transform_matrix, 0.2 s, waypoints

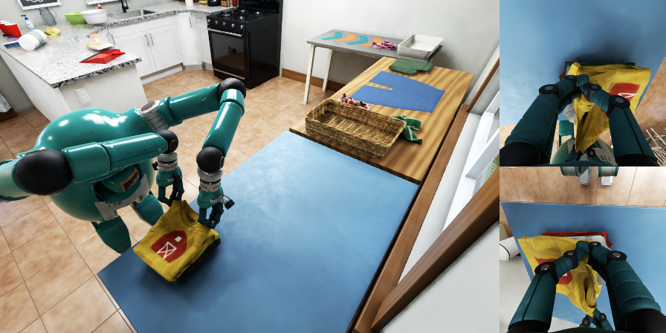R 330 87 917, 3 -21 -98, -11 97 -21, 0, tips 0 -4 146, 12 -1 146, -12 5 148. L 499 120 918, 3 -20 -98, 11 -97 20, 0, tips 0 3 146, 12 1 146, -12 -6 147. Base. Camera 924 -126 1574, -52 54 -66, 73 68 -3
right matrix: -0.994 -0.109 0.031 0.330 -0.113 0.971 -0.212 0.087 -0.007 -0.214 -0.977 0.917; gripper: 0.000; thumb: 0.000 -0.004 0.146; index: 0.012 -0.001 0.146; middle: -0.012 0.005 0.148
left matrix: 0.993 0.109 0.034 0.499 0.113 -0.973 -0.201 0.120 0.011 0.203 -0.979 0.918; gripper: 0.000; thumb: 0.000 0.003 0.146; index: 0.012 0.001 0.146; middle: -0.012 -0.006 0.147
base: 0.000 0.000 0.000

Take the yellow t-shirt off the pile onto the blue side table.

right matrix: -0.994 -0.109 0.031 0.333 -0.114 0.971 -0.212 0.076 -0.007 -0.214 -0.977 0.927; thumb: 0.000 0.021 0.130; index: 0.012 -0.018 0.136; middle: -0.012 -0.020 0.135
left matrix: 0.994 0.109 0.030 0.499 0.113 -0.971 -0.212 0.106 0.006 0.214 -0.977 0.928; thumb: 0.000 -0.022 0.129; index: 0.012 0.019 0.135; middle: -0.012 0.016 0.135
